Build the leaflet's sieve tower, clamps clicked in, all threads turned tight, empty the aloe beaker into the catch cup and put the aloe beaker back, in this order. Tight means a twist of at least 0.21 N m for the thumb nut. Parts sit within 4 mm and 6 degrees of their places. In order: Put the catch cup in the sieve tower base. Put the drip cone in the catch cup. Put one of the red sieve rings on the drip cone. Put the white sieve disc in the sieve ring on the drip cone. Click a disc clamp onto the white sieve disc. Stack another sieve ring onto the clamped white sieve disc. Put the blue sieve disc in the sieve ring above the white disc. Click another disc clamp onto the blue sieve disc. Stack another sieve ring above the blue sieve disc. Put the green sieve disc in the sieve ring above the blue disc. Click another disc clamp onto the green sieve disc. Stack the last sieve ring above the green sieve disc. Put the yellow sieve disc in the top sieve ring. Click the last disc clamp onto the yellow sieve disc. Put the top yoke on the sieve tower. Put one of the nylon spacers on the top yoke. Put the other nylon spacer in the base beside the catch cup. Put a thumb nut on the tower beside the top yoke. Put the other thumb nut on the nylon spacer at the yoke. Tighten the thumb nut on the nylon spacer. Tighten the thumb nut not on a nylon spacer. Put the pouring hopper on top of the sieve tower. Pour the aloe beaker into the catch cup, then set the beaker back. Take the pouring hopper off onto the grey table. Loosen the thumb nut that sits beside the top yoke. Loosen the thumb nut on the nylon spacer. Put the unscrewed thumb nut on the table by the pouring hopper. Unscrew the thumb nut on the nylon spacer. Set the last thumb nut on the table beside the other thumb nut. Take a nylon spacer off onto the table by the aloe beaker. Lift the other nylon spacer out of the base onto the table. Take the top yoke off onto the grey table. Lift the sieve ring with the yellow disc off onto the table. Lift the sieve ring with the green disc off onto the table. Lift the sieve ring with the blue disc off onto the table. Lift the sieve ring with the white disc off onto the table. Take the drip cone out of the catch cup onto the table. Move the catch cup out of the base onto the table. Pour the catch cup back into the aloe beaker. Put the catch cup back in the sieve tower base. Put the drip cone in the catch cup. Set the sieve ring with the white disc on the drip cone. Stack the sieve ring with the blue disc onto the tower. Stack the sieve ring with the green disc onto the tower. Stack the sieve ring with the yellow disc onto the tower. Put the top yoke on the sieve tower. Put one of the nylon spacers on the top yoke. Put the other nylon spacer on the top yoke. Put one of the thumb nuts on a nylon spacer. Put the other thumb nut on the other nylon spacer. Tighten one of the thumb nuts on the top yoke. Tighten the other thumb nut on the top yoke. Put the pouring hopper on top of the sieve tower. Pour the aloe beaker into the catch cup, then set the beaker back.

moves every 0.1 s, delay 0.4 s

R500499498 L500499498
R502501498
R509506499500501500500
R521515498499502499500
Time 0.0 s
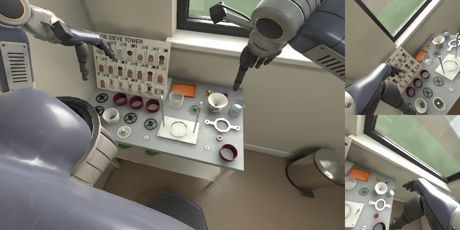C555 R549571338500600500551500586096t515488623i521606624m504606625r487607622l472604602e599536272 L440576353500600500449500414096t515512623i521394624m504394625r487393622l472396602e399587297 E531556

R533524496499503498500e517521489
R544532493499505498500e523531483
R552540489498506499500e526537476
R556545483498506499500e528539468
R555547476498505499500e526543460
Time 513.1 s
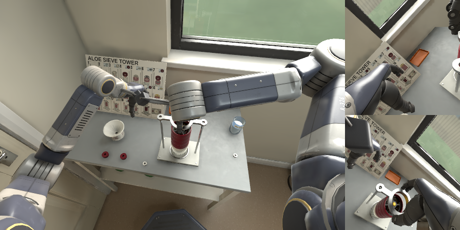C551 R506602331500600500516500599073t515504624i524592626m506592625r489542556l478542551e578544318 L464615358500600500458500409088t515505624i524402625m507402625r490460566l479461559e408603283 E495552

R500502499
R500502499
R500502499
R500502499
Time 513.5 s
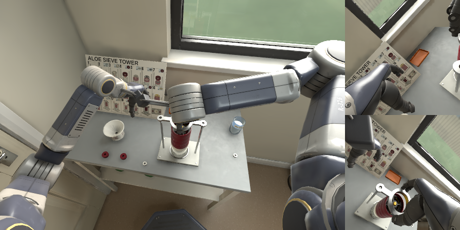C551 R506603331500600500516500599073t515504624i524592626m506592625r489542556l478542551e578544319 L464615358500600500458500409088t515505624i524402625m507402625r490460566l479461559e408603283 E495552

hold
hold
hold
hold
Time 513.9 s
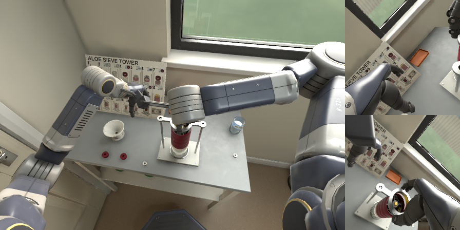C551 R506604331500600500516500599073t515504624i524592626m506592625r489542556l478542551e578545319 L464615358500600500458500409088t515505624i524402625m507402625r490460566l479461559e408603283 E495552

hold
R501502498
R501506498
R500508499
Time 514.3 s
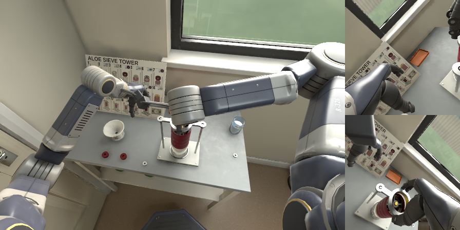C551 R506604331500600500516500599073t515504624i524592626m506592625r489542556l478542551e578545319 L464615358500600500458500409088t515505624i524402625m507402625r490460566l479461559e408603283 E495552

R500508499
R500506499e498500500
R500505499
R500504499
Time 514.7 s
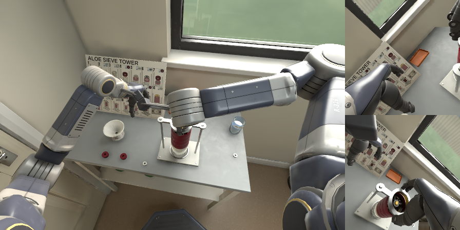C551 R506606330500600500516500599073t516504624i524592626m506592625r489542556l478542551e578546319 L464615358500600500458500409088t515505624i524402625m507402625r490460566l479461559e408603283 E495552

R500504499
R500504498t499519499i500491500r500501500
R500503498
hold
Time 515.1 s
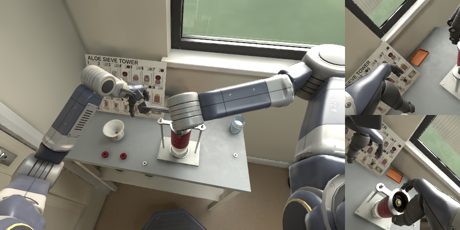C551 R506609331500600500516500599073t516504624i524592626m506592625r489542556l478542551e577546319 L464615358500600500458500409088t515505624i524402625m507402625r490460566l479461559e408602284 E495552

hold
hold
hold
R500500499500500500500
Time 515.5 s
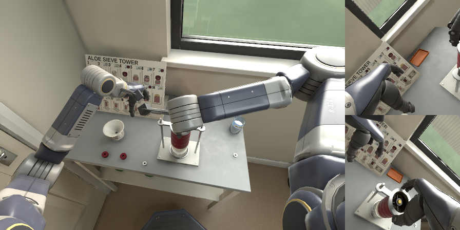C551 R506610331500600500516500599073t515504624i524592625m506592625r490543556l478542551e577548319 L464615358500600500458500409088t515505624i524402625m507402625r490460566l479461559e408602284 E495552

hold
hold
Rt500510500i500496500m500495500
Rt501500500i500500501m500499500
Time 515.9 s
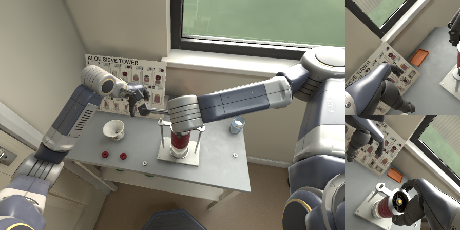C551 R506610330501600500516500599073t515504624i524592625m506592625r490543556l478542551e577548319 L464615358500600500458500409088t515505624i524402625m507402625r490460566l479461559e408602284 E495552

R500498499t500499500i500502500m500501500
R500495499t500497500i500503500m500503500
R500491499t500497500i500503500m500504500
R501489498t500491500i500507500m500508500r500499502l500499501
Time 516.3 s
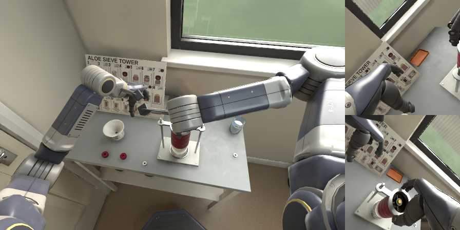C551 R506610331501600500517500599074t515503624i524592625m506592625r490543556l478542551e577548320 L464615358500600500458500409088t515505624i524402625m507402625r490460566l479461559e408602284 E495552

R501489499t500491500i500507500m500507500r500500504l500500503
R500491499r500499505l500499504
Rr501497505l501497504
R500499499r500497504l501498505
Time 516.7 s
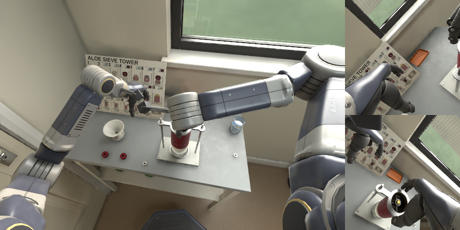C551 R506608330501600500516500599081t515500624i524596625m506596625r490543556l478542551e577547319 L464615358500600500458500409088t515505624i524402625m507402625r490460566l479461559e408602284 E495552

Rr500499504
hold
Rr500500502l500500502
Rr500500502 Li498499500m499506500
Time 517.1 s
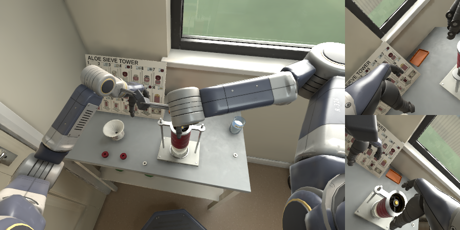C551 R506605330501600500516500599096t515491624i524602625m506602625r490541562l478539556e578545319 L464615358500600500458500409088t515505624i524402625m507402625r490460566l479461559e408602284 E495552

Rr500500501 Lt500503500i496496500m498527493
Lt500506499i493494499m499548472
Rl501500500 Lt500506499i493495499m500545455
Lt500504499i495497499m503527461
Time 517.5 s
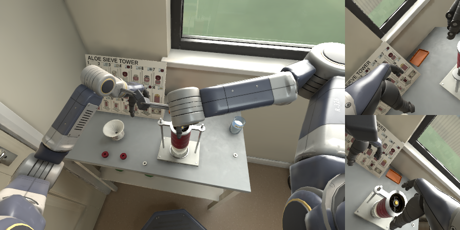C551 R506605330501600500516500599096t515491624i524602625m506602625r490540565l478539559e578545319 L464615358500600500458500409088t515505624i524402625m507402625r490460566l479461559e408602284 E495552

Lm502508479
Lm500502493
Lm500500495
hold
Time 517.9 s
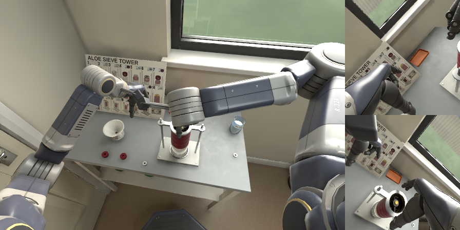C551 R506605330501600500516500599096t515491624i524602625m506602625r490540566l479539560e578545319 L464615358500600500458500409072t515511623i517395624m506453590r490460566l479461559e408602284 E495552

Ri498500500m500494500
Rt500498499i496502499m499469493
Rt500497499i493503499m499448472
Rt500497499i493503499m500451455
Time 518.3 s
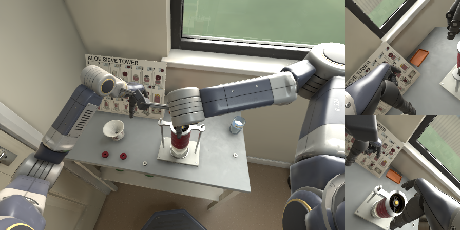C551 R506605330501600500516500599096t515491624i524602625m506602625r490540566l479539560e578545319 L464615358500600500458500409071t515512623i515394624m506456576r490460566l479461559e408602284 E495552

Rm501473461
Rt500499500m501492480
Rt500499500m501498493
Rm500499495
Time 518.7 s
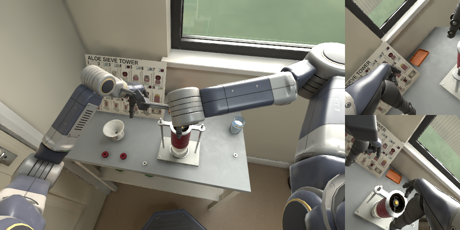C551 R506605330501600500516500599077t515490623i519605624m505560609r490540566l479539560e578545319 L464615358500600500458500409072t515512623i515394624m506456575r490460566l479461559e408602284 E495552

Rm500500495
R501499499t500504501i499496501 L500499498t500496501i500509502
R507498498t500511501i499488501 L500496493500498500500t500489501i500517500
R516497497t500512501i500488501e518496492 L500491486500496500500t500489501i500516498
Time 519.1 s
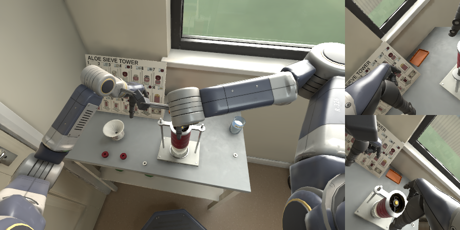C551 R506605330501600500516500599071t515488623i516604624m506543578r490540566l479539560e578545319 L464615358500600500458500409072t515512623i515394624m506456575r490460566l479461559e408602284 E495552

R529495494500498500500t500512499i500491499e533495483 L501484474500492500500t500488499i500512492
R541495492t500511493i500492490e547496473 L502480464500489500500t500490494i501512483
R547501492501498501500t500512486i500490484e554498462 L502486460500488501500t500488487i501511486
R549509493501497501500t501511484i501490483 L502497461500489501500t500488484i501510491
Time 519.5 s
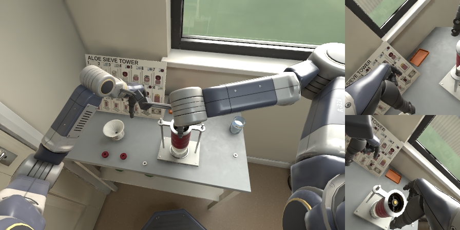C551 R508605330500600500516500599059t515495624i515595626m506544574r490540566l479539560e579545318 L464614356501600500460500408058t515505624i515408625m506456575r490460566l479461559e408603283 E495552

R547518495500497500500t501511488i501490490 L501516465499488500500t501490487i501509497
R543526496500497499500t502513494i502489497e541512450 L500531469499487500500t501488493i500506499
R539532497500497500500t499502499i500499499e532512450 L500540474499487500500t500494499i500501500
R536536497500498500500t500504499i501497499m500500498r500500498l500500498e525514454 L501542478500487501500t500498499i501504499m500500498r500500499l500500499
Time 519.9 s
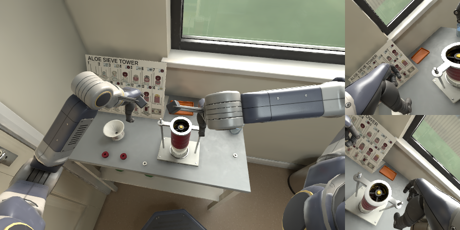C551 R526605328500600501513499599036t515511615i515581614m506544574r490540566l479539560e597544307 L464608342500600501475501403035t516490616i516423609m506456575r490460566l479461559e407604281 E495552

R534539498500498500500i500497500m500500501r500500501l500500499e519516458 L501543481500487501500i500502500m500500499r500500501l500500501
R531540498500497500500m500500501r500500501l500500501e514517463 L501542483500487500500t500498499
R529542498500497500500m500500501r500500501l500500501e510518468 L501539485500488500500m500500501l500500501e511510475
R527543499501498500500t500501500i500499500e506519473 L502535486500490500500t500499500e513510468
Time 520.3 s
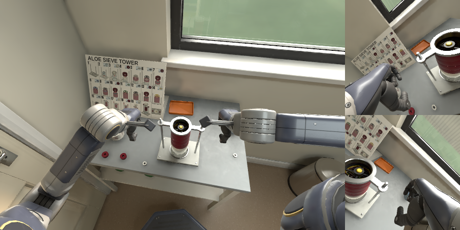C551 R544617327500600500508500600022t516521607i517573608m506544574r490540566l479539560e616549285 L464622330500600500495500400020t516478607i517430608m506456575r490460566l479461559e411615268 E495552

R525544499501498500500t501503499i501497498m500500498r500500498l500500498 L501534487500491500500t500498499i500503499m500500499r500500499l500500499e509505470
R524544498500497500500t500499500i500499499m500500499r500500499l501500500 L502533488500490500500t501498500i500499500m500500501e497498483
R523543498500497500500t500502500i500497499l500500499 L501536488500490501500i500502500m500500499
R521539499t500501501i499501501m500500501r500500501l500500501 L502536488500490500500i500498501m500500501
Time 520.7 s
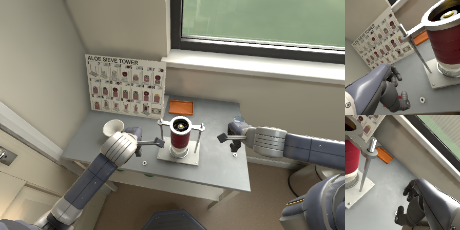C551 R558635327500600500504500600018t516523606i517569608m506544574r490540566l479539560e623555269 L465639323500600500513500401018t516477606i517432607m506456574r490460566l478461560e417623251 E495552

R516529499500499500500 L501529489499492500500r500500501
R510518499i500502501 L500519492500494500500
R504508499 L500509496500497500500
hold
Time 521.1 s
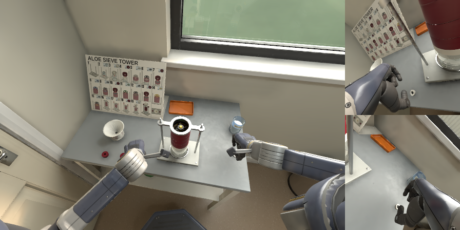C551 R568655327499600500500500600016t517525606i517567607m506544573r490540565l479539559e624564259 L466655318500600500528501404016t517475606i517433607m506456574r490460565l478461559e417624242 E495552

hold
hold
hold
hold
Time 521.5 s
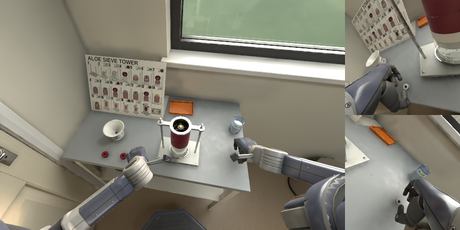C551 R572662326499600500499500600015t517526607i517569608m506544574r490540566l478539560e623570256 L467662316500600500535500406016t517475606i517431608m506456574r490460566l478461559e415624242 E495552

hold
hold
R499499500
hold
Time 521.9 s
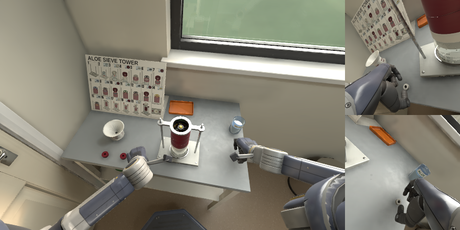C551 R572662326500600500500500600015t517526607i517569608m506544574r490540566l478539560e623570256 L467662316500600500535500406016t517475606i517431608m506456574r490460566l478461559e415624242 E495552

hold
hold
L499504499
L499508499
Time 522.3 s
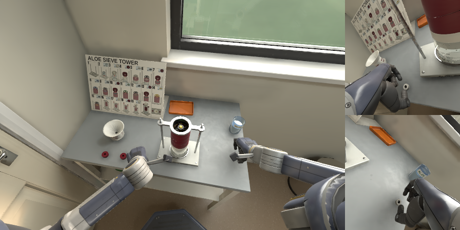C551 R572662327499600500500500600015t517526607i517569608m506544574r490540566l478539560e623570256 L467662316500600500535500406016t517475606i517431608m506456574r490460566l478461559e415624242 E495552

L498510499
L498510499
L499508499500500499500
L499506500
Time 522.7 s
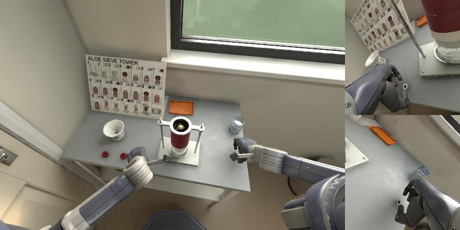C551 R572662327500600500500500600015t517526607i517569608m506544574r490540566l478539560e623570256 L467663316500600500535500406016t517475606i517431608m506456574r490460566l478461559e415624242 E495552

L499503500
L499501499
hold
hold
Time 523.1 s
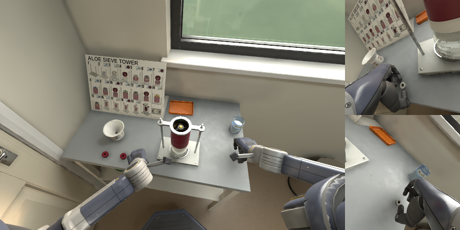C551 R572662327500600500500500600015t517526607i517569608m506544574r490540566l478539560e623570256 L466667316500600500535500406016t517475606i517431608m506456574r490460566l478461559e413623242 E495552

Lt500495500i500505500
L500501499
Li500505500
Li500505500
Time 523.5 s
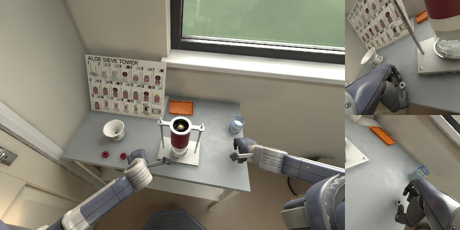C551 R572662327500600500500500600015t517526607i517569608m506544574r490540566l478539560e623570256 L466668316500600500535500406016t517475606i517431608m506456574r490460566l478461559e413623242 E495552

Lt500499500i500505500
Lt500499500i500505500
L499500499t500501500i500501500
Lt500499499i500502499m500500499r500500499
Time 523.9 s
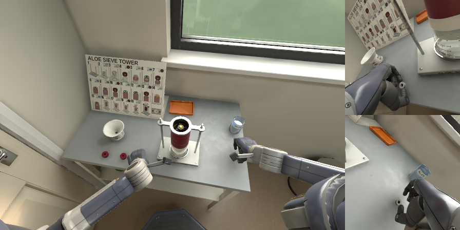C551 R572662327500600500500500600015t517526607i517569608m506544574r490540566l478539560e623570256 L466668316500600500535500406009t517470606i518436608m506456574r490460566l478461559e413623242 E495552

Lt501497498i501502498m500500497r500500497l501500497
L499499499
L499496499t501497499i501504499m500500497r500500497
L500491499m500500497r500500497l501499498
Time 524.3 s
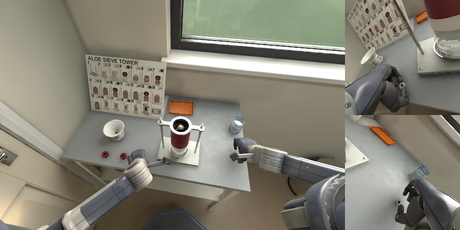C551 R572662327500600500500500600015t517526607i517569608m506544574r490540566l478539560e623570256 L466668316500600500535500406007t517470606i518439608m506457574r490460566l478461559e413623242 E495552

L500480500500503500500m500500497l500499498
L500469501500507500500t499499500i500503499m500500497r500500497l500500498e501501499
L500460502500511500500t499500500m500500497r500499498l500499498
L501454504501514500500m500500499l500499499
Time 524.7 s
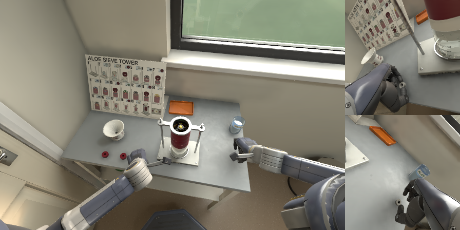C551 R572662327499600500500500600015t517526607i517569608m506544574r490540566l478539560e623570256 L466667316500600500535500406005t518468606i519439607m506456571r490460563l479461556e413623242 E495552

L502454505501514500500r499499500l500499500
L502458506500513500500t500499499l500500501
L502464505500511500500
L501469504500510500500
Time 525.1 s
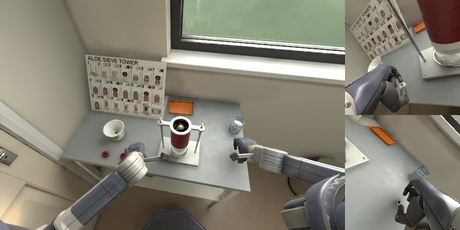C551 R572662327500600500500500600015t517526607i517569608m506544574r490540566l478539560e623570256 L467653317500600500523500403006t518468607i518439608m506456567r491460560l479460554e414623242 E495552

L501469505500510500500
L502466507500511500500
L505461509500513500500
L510457512500514500500e485472557
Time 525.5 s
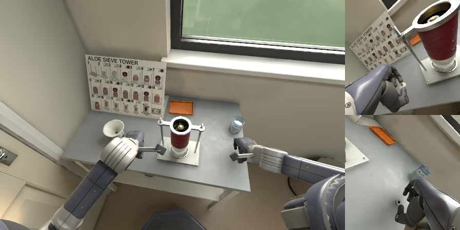C551 R572662327500600500500500600015t517526607i517569608m506544574r490540566l478539560e623570256 L468635319500600500505500400006t518469606i518440608m506456567r490459560l478459554e419625246 E495552

L518458515500515500500e491467559
L525462517500516499500
L529471518500515499500
L529482517500512499500
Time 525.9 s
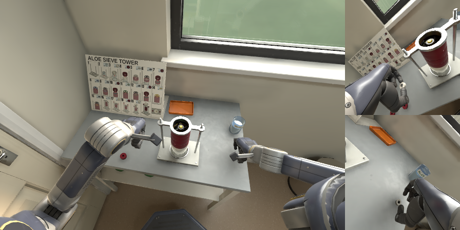C551 R572662327500600500500500600015t517526607i517569608m506544574r490540566l478539560e623570256 L470620323500600500486500401006t518469606i518440608m506456567r490459560l478459554e417621262 E495552

L523493513501508499500
L515500508501504500500t500498499
L507502504m500500499r500499499l500500499
hold
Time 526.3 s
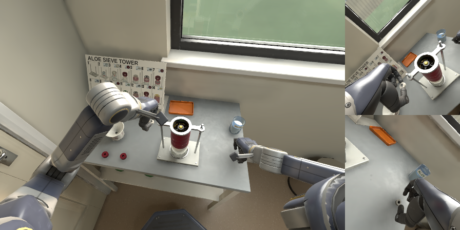C551 R572662326500600500500500600015t517526607i517569608m506544574r490540566l478539560e623570256 L481605331500600499464499407006t518469606i518440608m506456567r490459560l478459554e416607285 E495552

L499500499500500499500m500499499
hold
hold
Li500504498r500500499
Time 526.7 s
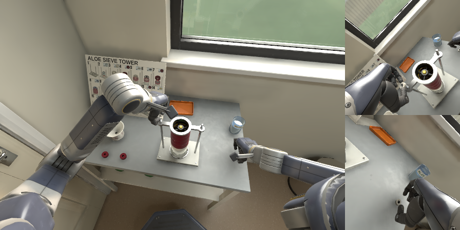C551 R572662326499600500500500600015t517526607i517569608m506544574r490540566l478539560e623570256 L487605335500600500459499409005t518468606i518440608m506456567r490459560l478459554e420604291 E495552

Lm500500499
Li501504498l501500499e493494502
Lt500498498e485486505
Lr500499499e480480507
